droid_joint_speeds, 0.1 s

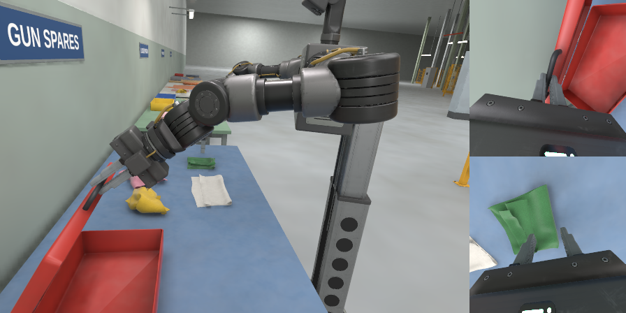R joints 86 31 -125 69 -53 9 -61, 587 -351 871, 0 1 -100, 23 -97 -1, 49. L joints 89 95 -100 108 -30 -27 18, 507 660 1104, 75 27 -61, -57 -20 -80, 10. Torso joints 845. Base. Camera 179 1122 1351, 15 -94 -32, -98 -18 7

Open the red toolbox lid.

[0.00, 0.00, 0.00, -0.01, 0.00, 0.01, 0.00, 0.55, -0.01, -0.09, 0.01, -0.11, 0.16, -0.03, -0.11, 1.00, 0.000, 0.000, 0.000, 0.00]
